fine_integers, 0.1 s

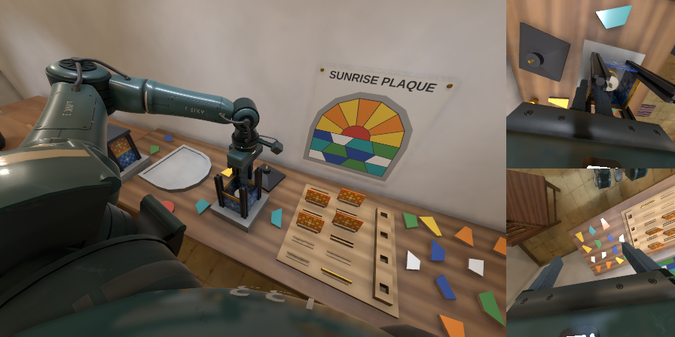R 373 -303 393, 0 0 -100, 0 100 0, 110. L 404 330 103, 0 0 -100, -99 -14 0, 15. Base. Head 39 42. Camera 94 52 521, 57 46 -67, 63 -78 0
37258,-30341,39310,4,-31414,-7,11000,40432,33034,10279,-23724,20561,52,1473,0,0,0,6816,7409

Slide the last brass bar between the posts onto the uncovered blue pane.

37264,-30338,39312,3,-31415,-5,11000,40438,33031,10741,-23724,20561,45,1473,4,-22,-2,6811,7407
